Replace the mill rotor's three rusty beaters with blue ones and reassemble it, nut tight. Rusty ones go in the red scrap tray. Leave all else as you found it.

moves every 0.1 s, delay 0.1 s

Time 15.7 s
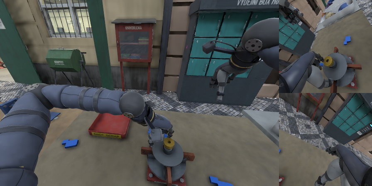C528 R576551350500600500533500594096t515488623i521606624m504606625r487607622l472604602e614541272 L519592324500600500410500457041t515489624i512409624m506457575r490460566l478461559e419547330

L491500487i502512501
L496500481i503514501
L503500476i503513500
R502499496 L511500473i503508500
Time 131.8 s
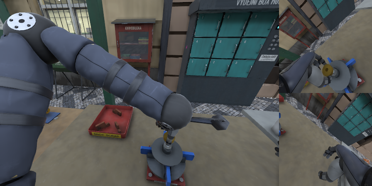C528 R612583298500600500517500599052t515513624i524580626m507580625r490540566l479539559e636553201 L528585323500600500480500402022t514479624i516429625m506455563r490457556l478458551e448504315

hold
hold
hold
hold
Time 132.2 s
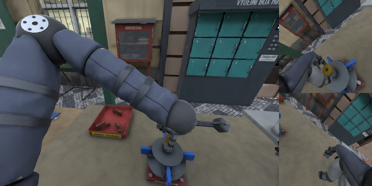C528 R612583298500600500517500599052t515513624i524580626m507580625r490540566l479539559e636553200 L529588323500600500484500401022t515479624i516429625m506455563r490457556l478458551e453504316

L498501500
L496502500501500499500
L496503500
L498504500
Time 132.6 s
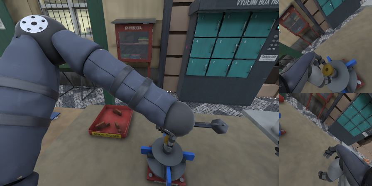C528 R612583298500600500517500599052t515513624i524580626m507580625r490540566l479539559e636553200 L528588323501600501484501401022t515479624i516429625m506455563r490457556l478458551e453505316

L500505500
L500506500
L500506500
L500505500
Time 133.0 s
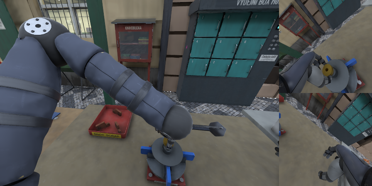C528 R612583298500600500517500599052t515513624i524580626m507580625r490540566l479539559e636553200 L528591323501600501484501401022t515479624i516429625m506455563r490457556l478458551e453506317

L500503500
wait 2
Lt501485497i501515497
Lt501493499i501507499
Lt500501500i500499500
L499501500t500502500i500498500
Lt500503500i500497500
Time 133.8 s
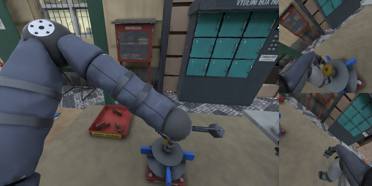C528 R612583298500600500517500599052t515513624i524580626m507580625r490540566l479539559e636553201 L528592323501600501484501401023t515479624i515428625m506455563r490457556l478458551e454506317

L500501500t500504500i500497500
Lt500508500i500492500m500501504r500501502l500501501
Lm500501506r500502506l501502505
Lr500501504l500501503
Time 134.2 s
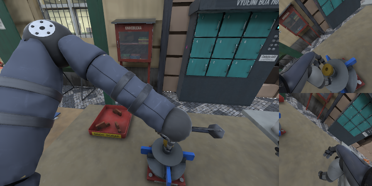C528 R612583298500600500517500599052t515513624i524580626m507580625r490540566l479539559e636553200 L528592323501600501484501401030t515484624i515423625m506455563r490457556l478458551e454506317

Lm500500506r500503504l501502505
Lm500500505r500502504l500501504
L501499493m500501505l501501504
L502499483499500501500
